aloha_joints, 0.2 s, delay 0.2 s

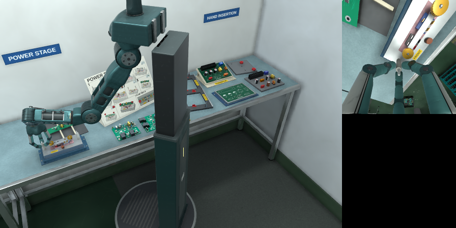R joints -31 29 74 -38 -91 -109, 523 190 90, -1 0 -100, -71 70 1, 16, tips 0 -17 152, 14 8 152, -14 8 153. Torso joints 741. Base. Camera -454 1007 1145, 25 -74 -62, -95 -32 -1
[-0.546, 0.511, 1.290, -0.667, -1.595, -1.907, 0.11, 0.000, -0.017, 0.152, 0.014, 0.008, 0.152, -0.014, 0.008, 0.153, 0.741, 0.000, 0.000, 0.000]

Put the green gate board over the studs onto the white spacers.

[-0.545, 0.520, 1.353, -0.670, -1.654, -1.950, 0.13, 0.000, -0.018, 0.152, 0.015, 0.009, 0.152, -0.015, 0.009, 0.153, 0.741, 0.000, 0.000, 0.000]
